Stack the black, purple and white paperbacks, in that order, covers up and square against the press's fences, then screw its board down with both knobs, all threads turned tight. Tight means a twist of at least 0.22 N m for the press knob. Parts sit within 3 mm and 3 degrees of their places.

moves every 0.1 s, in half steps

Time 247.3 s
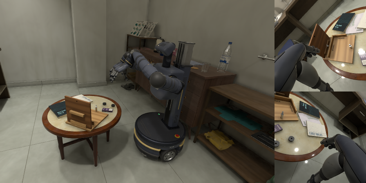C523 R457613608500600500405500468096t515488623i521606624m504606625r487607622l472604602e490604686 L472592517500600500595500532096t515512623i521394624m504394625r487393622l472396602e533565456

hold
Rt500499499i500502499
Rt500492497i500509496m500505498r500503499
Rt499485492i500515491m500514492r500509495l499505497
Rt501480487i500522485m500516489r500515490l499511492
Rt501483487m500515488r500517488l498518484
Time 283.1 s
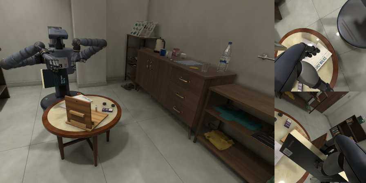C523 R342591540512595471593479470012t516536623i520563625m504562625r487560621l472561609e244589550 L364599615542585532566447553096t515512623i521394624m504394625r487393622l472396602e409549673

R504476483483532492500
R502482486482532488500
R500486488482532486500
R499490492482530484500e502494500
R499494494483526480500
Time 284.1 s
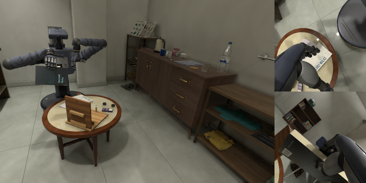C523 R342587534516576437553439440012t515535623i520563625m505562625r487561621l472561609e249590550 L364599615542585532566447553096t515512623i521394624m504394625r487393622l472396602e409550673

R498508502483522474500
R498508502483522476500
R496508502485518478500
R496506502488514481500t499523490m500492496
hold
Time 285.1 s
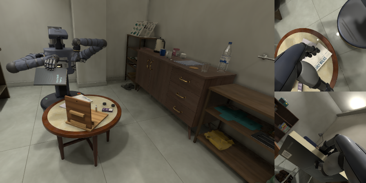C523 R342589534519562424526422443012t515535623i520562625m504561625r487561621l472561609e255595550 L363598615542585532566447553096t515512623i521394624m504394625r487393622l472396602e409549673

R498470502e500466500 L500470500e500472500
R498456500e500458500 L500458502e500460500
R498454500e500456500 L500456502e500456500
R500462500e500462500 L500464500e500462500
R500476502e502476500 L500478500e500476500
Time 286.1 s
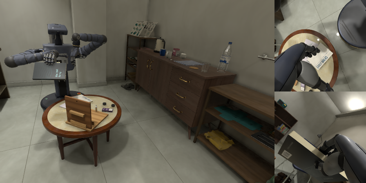C523 R342579534519561423525421444012t515535623i520562625m504561625r487561621l472561609e254584550 L363588615542585532566447553096t515512623i521394624m504394625r487393622l472396602e409539673

B500500502
B500500507
B500500514
B500500522
Rt500522491i501485494 B500500529
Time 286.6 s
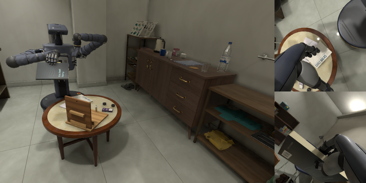C523 R347579536522561424527421445012t515535623i520562625m504561625r487561621l472561609e259584549 L366588618541585534564447555096t515512623i521394624m504394625r487393622l472396602e409539678

L500500502 B500500536
R502498502 B500500543
Rt500523491i499487495 B500500549
Rl500498499 B500500555
B500500560
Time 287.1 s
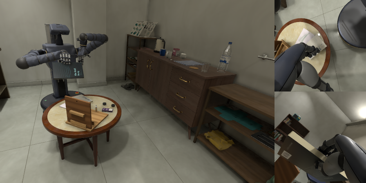C523 R370579548535561429536421450012t515534623i521562625m505561625r487561621l472561609e282584546 L375588633534585540554447565096t515512623i521394624m504394625r487393622l472396602e407539698

L500498502 B500500565
R501498504 B500500569
L500500502 B500500573
B500500577
B500500580
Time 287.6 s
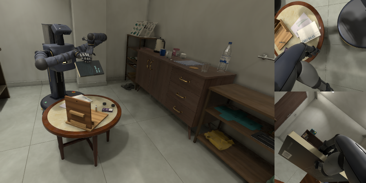C523 R402579575552561441548421461012t515534623i521562625m504561625r487560621l472560609e317584550 L384588658522585548535447577096t515512623i521394624m504394625r487393622l472396602e397539730

B500500581
B500500582
B500500583
B500500584
B500500583
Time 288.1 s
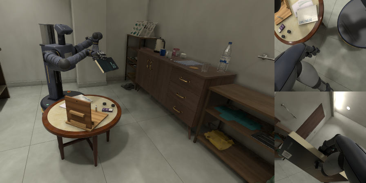C523 R428579616568561460558421478012t515534623i521562625m504561625r487560621l472560609e355584565 L385588689507585552509447584096t515512623i521394624m504394625r487393622l472396602e376539762

B500500582
R498496500 L498498500 B500500580
B500500577
B500500573
B500500569
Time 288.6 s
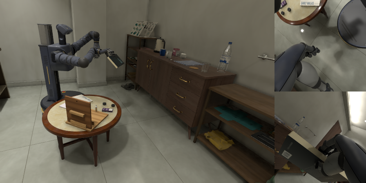C523 R440578661577561481562421496012t515534623i521562625m504561625r487560621l472560609e385584591 L377588718491585552484447583096t515512623i521394624m504394625r487393622l472396602e347539784

B500500565
B500500560
Rt501523491i500486495m500493497 B500500555
R500498498 L500500498 B500500549
B500500542
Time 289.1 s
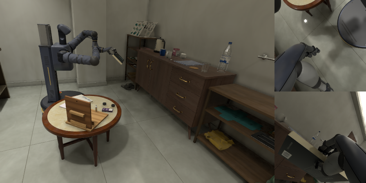C523 R440578695579561499561421510012t515534623i522562625m504561625r487560621l472560609e402584615 L366588737480585549466447578096t515512623i521394624m504394625r487393622l472396602e322539795

R499498496500500500500 B500500535
B500500528
B500500522
B500500514
R500498498 L502500498 B500500507
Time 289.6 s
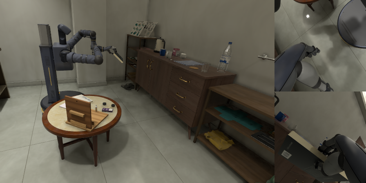C523 R437578710579561507560422516012t516534623i522562625m504561625r487560621l472560609e408584626 L360588744475585546458447574096t515512623i521394624m504394625r487393622l472396602e310539798

B502500500
B506500496
B512500492
R500500500 L500500502 B519500489
B525500485
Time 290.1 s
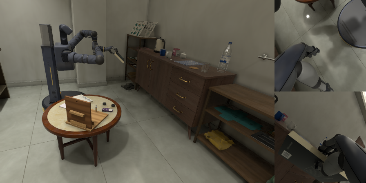C523 R442578709579561506560421515012t516534623i522562625m504561625r487560621l472560609e412584626 L365588745476585547459447575096t515512623i521394624m504394625r487393622l472396602e317539799

B530500482
B535499479
Rt501523491r500498500l501499500 B541499476
R502500498 L502500498 B546499475
B550499473
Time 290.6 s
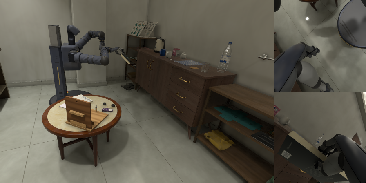C523 R463578704579561499561422510012t516534623i522562625m504561625r487560621l473560609e426584624 L390588746480585549466447578096t515512623i521394624m504394625r487393622l472396602e345539804

Rr501496499 B554498469
B558498466
B562498466
B565498464
B567498462
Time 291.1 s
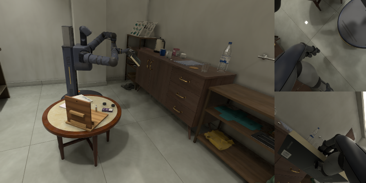C523 R495579692578561489562422502012t516534623i522562625m504561625r488560622l473560609e448584618 L428588743486585551476447581096t515512623i521394624m504394625r487393622l472396602e391539807

B569497461
B571497459
B573497460
B573497460
B573497459
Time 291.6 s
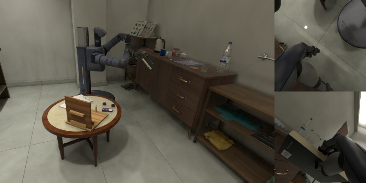C523 R532579673575561477562422493012t516534623i522562625m504561625r488560622l473560609e473584607 L473588734494585552489447584096t515512623i521394624m504394625r487393622l472396602e447539802

B573497459
B573497460
B571497461
B569497462
B567497463
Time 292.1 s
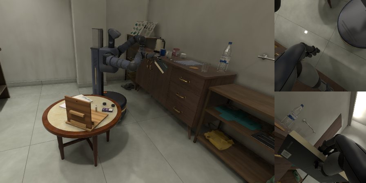C523 R565579648571561465560422483012t516534623i522562625m504561625r488560622l473560609e497584592 L516588718502585553502447585096t515512623i521394624m504394625r487393622l472396602e501539789

B564498465
B561498467
B558498467
B554498469
B549498473
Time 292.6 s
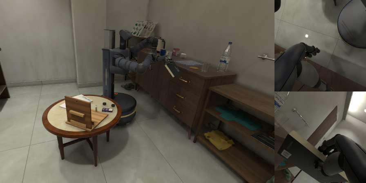C523 R590579624566562457557422475012t516534623i522562625m504561625r488560622l473560609e514584577 L551588699509585552513447584096t515512623i521394624m504394625r487393622l472396602e545539772

B545499476
B540499479
B535499480
B529499483
R498496502 B523499488
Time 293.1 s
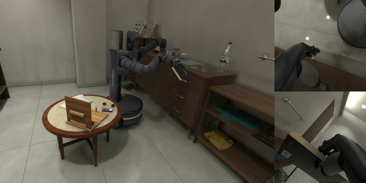C523 R604579607562562451555422471012t516534623i522562625m504561625r488560622l473560609e525584566 L571588685513585551520447582096t515512623i521394624m504394625r487393622l472396602e571539758

B518499491
B512499493
B506499496
L498498502 B501499496
B500499490
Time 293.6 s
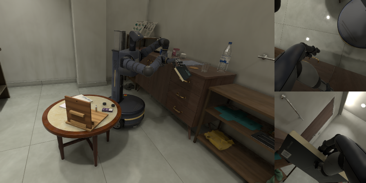C523 R608579603561561450554422470012t516534623i522562625m504561625r488560622l473560609e528584564 L576588681514585551522447582096t515512623i521394624m504394625r487393622l472396602e578539755

B500499481
B500499472
R498498498 L498500498 B500499465
B500499458
R498498498 B499499451
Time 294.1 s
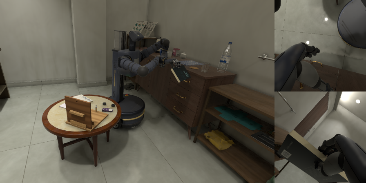C523 R598578589555561444551422464012t516534623i522562625m504561625r488560622l473560609e515584559 L575588671520585549530447579096t515512623i521394624m504394625r487393622l472396602e585539743

L500500498 B499499444
B500499438
B500499434
R498498500500502500500 B500499430
B499499425
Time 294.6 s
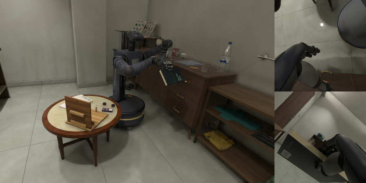C523 R572579563540562432541422453012t516534623i522562625m504561625r488560622l473560609e484584553 L569588648531585543548447570096t515512623i521394624m504394625r487393622l472396602e596539716

L498498500 B499499422
R498498500i498485494m500494497r500496498 B499499420
B499499418
B499499417
B499499418
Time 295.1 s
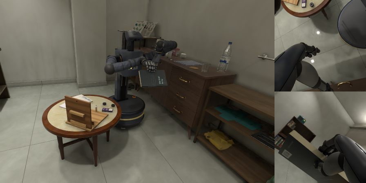C523 R530579540517562423524422443012t516534623i521562625m504561624r487559621l473559609e444584557 L553588622542585532567447552096t515512623i521394624m504394625r487393622l472396602e599539679

B499499419
B499499421
B499499424
B499499428
R500498502498500500500 B499499432
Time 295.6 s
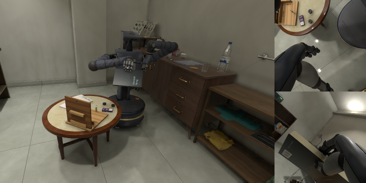C523 R486579531494562422506422438012t516534623i521562625m504561624r487559621l473559609e408584573 L532588602550585518579447530096t515512623i521394624m504394625r487393622l472396602e592539643

B499499438
B499499444
B499499450
R502496502 B499499457
B499499464
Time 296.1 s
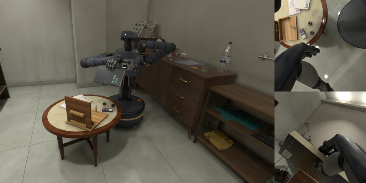C523 R454579533478561424494422438012t516534623i521562625m504561624r487559621l473559609e386584589 L513588593552585507584447513096t515512623i521394624m504394625r487393622l472396602e581539621

L502500502 B499499472
R502498502 B500499480
B500499489
R504498499 L502500500
Rt499522491m500495498r501497499
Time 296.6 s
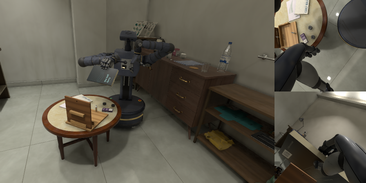C523 R444579534473561426490422439012t516534623i521562625m504561624r487559621l473559609e381584595 L507588591553585504584447508096t515512623i521394624m504394625r487393622l472396602e577539614

hold
hold
R496536501 B500500500
R492576499
R490600497e485550512
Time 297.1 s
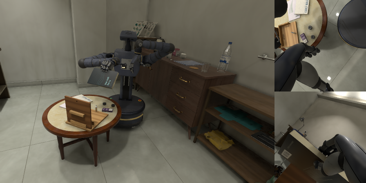C523 R444587534473561426490422439012t516534623i521562625m504561625r488559621l473559609e380589596 L508588591553585504585447508096t515512623i521394624m504394625r487393622l472396602e577539614

R488602498e486546514
R490606499500500502500e490546513
R490606497500502502500e492550513
R489604495e494552515
R487604490e496550517
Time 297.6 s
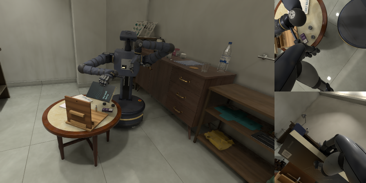C523 R441616533472561426490422439012t516534623i521562625m504561625r488559621l473559609e377602600 L508588591553585504585447508096t515512623i521394624m504394625r487393622l472396602e577539614

R482596472e498540514
R478586452e499528510
R473574435e504520503
R473564429e508518501
R478556442e514518498
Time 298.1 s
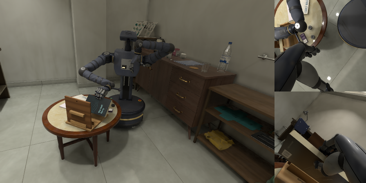C523 R435639519472561426490422439012t516534623i521562625m504561625r488559621l473559609e378610602 L508588591553585504585447508096t515512623i521394624m504394625r487393622l472396602e577539614

R485552466e514518498
R494550485e514522500
R499550496498504496500e518528502
R503550510495510491500e525534503
R507548519494512485500
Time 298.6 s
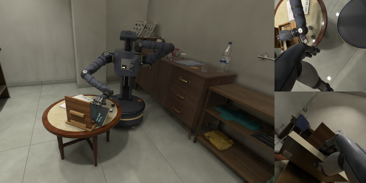C523 R433654515472561426485421440012t515534623i521561624m504561625r488559621l473559609e382617602 L508588591553585504585447508096t515512623i521394624m504394625r487393622l472396602e577539614

R509550519496508488500
R506552515497504494500
R501548510500502498500t502526490i499489496m501496499r500498499l499500500
R501542506t501521493i500492498m501497500r500499500
Rt500509498i500498500m500499500r500500501l500501500
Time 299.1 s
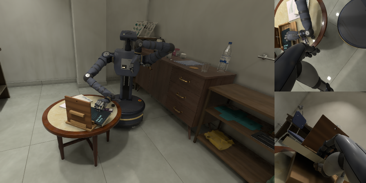C523 R435665519472559425479420444015t514530624i520559623m504561624r488559620l473559609e387626604 L508588591553585504585447508096t515512623i521394624m504394625r487393622l472396602e577539614

R498510498508500497500t500501499i500501500m499499499r500501500
R500502500515500494500t500500499i500502500m499500499r500502500l501502500e491486495
R501498504521500491500t500500499i500503500m500502499r500503500l500504500
R503498510527500490500t501500499i500504500m500503499r500504500l500505500
R506500513533500488500t501495499i500511501m500509500r500510500l500510501
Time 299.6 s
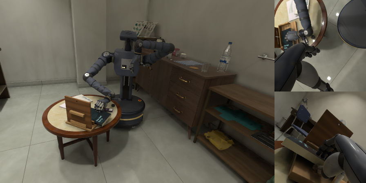C523 R435667520475570433475429434025t514524624i521564624m504565624r488562621l473563609e385624604 L508588591553585504585447508096t515512623i521394624m504394625r487393622l472396602e577539614

R506498513531500488500i500513502m500510501r500510500l500510500
R504498512523500491500t501496500i500509502m500506502l499509500
R503500508514500496500t501499501i500501501
Rt500501501i500497500
R500500500
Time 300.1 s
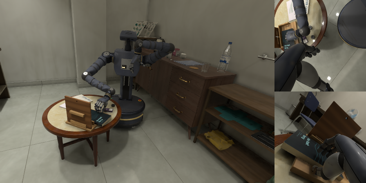C523 R436667523480582447471443423037t515521624i521573626m504573626r488572621l472574609e383621604 L508588591553585504585447508096t515512623i521394624m504394625r487393622l472396602e577539614

Rt500501500
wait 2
R497500492
R494500485e501492494
R493500481
R494502483
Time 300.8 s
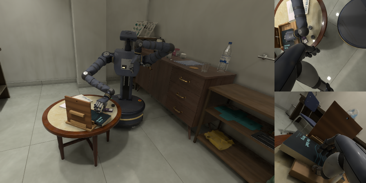C523 R435667521480582447471443423036t515521624i521572625m504573626r488572621l472575609e383620603 L508588591553585504585447508096t515512623i521394624m504394625r487393622l472396602e577539614

R496502488
R502498498
R521482505
R545464504
R562466478504506498500e556492468
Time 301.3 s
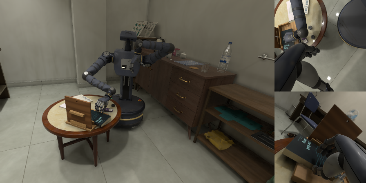C523 R439663520480582447471443423036t515521624i521572625m504573626r488572621l472575609e386620602 L508588591553585504585447508096t515512623i521394624m504394625r487393622l472396602e577539614

R565482445508510497500e585490459
R565494423510514497500e607490458
R558504416509514495500e616490465
R546512417507512495500
R531524425508510497500
